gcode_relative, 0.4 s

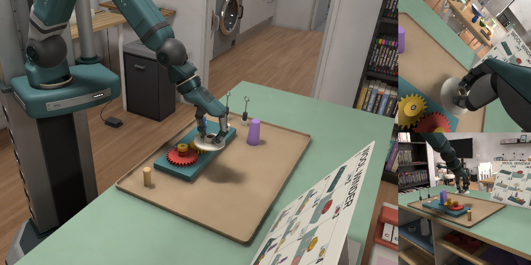R 549 237 123, 0 0 -100, 92 39 1, 22, tips 15 27 124, 21 64 125, 4 64 125. Camera 1184 -315 640, -67 54 -52, 61 79 4

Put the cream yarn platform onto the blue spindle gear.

G91 G1 X-70.7 Y41.6 Z21.5 A0.0 B0.0 C7.2 S7.2
